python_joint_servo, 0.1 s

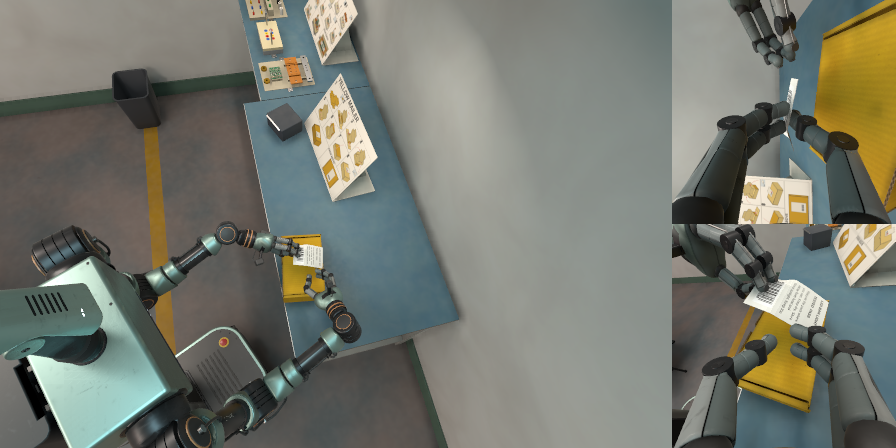R joints 17 1 81 61 -84 18, 551 -39 964, 17 87 -47, 97 -23 -8, 13, tips 0 -16 146, 12 14 147, -12 14 146. L joints -4 -4 103 54 -55 -58, 550 62 981, 65 -68 -34, -29 19 -94, 0, tips 0 10 146, 12 -1 145, -12 -4 145. Torso joints 810. Base. Camera 308 -301 2167, 32 28 -91, 78 -62 8
right.servo_j([0.299, 0.014, 1.412, 1.070, -1.472, 0.307])
right.gripper.move(0.013)
right.move_thumb(0.000, -0.016, 0.146)
right.move_index(0.012, 0.014, 0.147)
right.move_middle(-0.012, 0.014, 0.146)
left.servo_j([-0.065, -0.066, 1.804, 0.939, -0.956, -1.009])
left.gripper.move(0.000)
left.move_thumb(0.000, 0.010, 0.146)
left.move_index(0.012, -0.001, 0.145)
left.move_middle(-0.012, -0.004, 0.145)
torso.move(0.810)
base.move(0.000, 0.000, 0.000)

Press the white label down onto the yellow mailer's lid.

right.servo_j([0.297, 0.014, 1.416, 1.069, -1.473, 0.308])
right.move_middle(-0.012, 0.014, 0.147)
left.servo_j([-0.067, -0.066, 1.806, 0.941, -0.957, -1.009])
left.move_thumb(0.000, 0.003, 0.143)
left.move_index(0.012, 0.003, 0.142)
left.move_middle(-0.012, 0.000, 0.143)
